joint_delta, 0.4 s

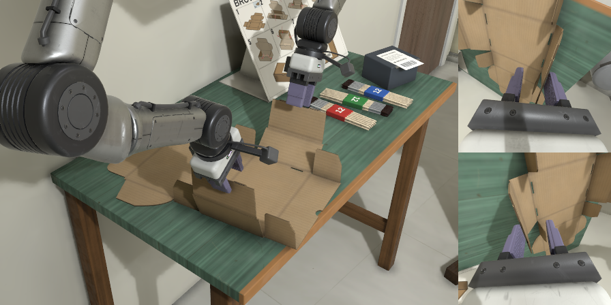R joints -17 55 -81 118 -8 -38 86, -28 -175 147, -1 42 -91, -3 91 42, 40. L joints -17 51 -82 117 -13 -40 92, -38 152 147, 1 -42 -91, -3 91 -42, 40. Torso joints 657. Base. Camera -476 836 770, 44 -69 -58, -85 -53 -1

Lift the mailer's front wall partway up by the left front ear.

R619495495569692289430486 L379476509515324339548486 T498 B500500500
